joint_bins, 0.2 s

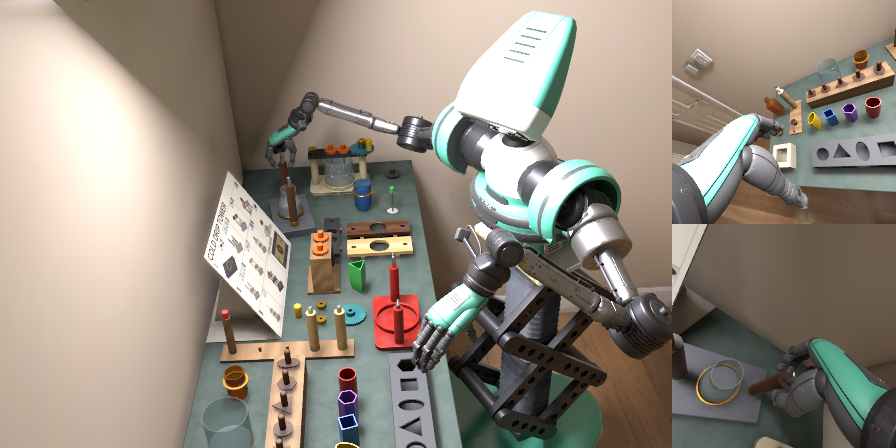R joints -3 63 43 76 58 -73 -6, 396 -718 163, -1 1 -100, 89 -46 -1, 28, tips 14 25 124, 23 68 125, 6 68 125, -10 40 64, -21 39 57. L joints 36 68 4 117 68 -94 24, 471 371 309, 0 0 -100, -100 0 0, 96, tips 15 12 123, 21 -106 124, 4 -106 125, -12 -107 122, -28 -104 102. Torso joints 229. Base. Camera 991 1209 1226, -31 -78 -54, -91 41 -8

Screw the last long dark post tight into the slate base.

151 143 108 87 178 117 38 55 129 131 128 128 125 128 128 125 128 128 128 128 128 128 129 128 128 128 128 128 128 128 255 128 128 128 128 128 128 128 128 128 128 128 128 128 128 128 128 128 128 128
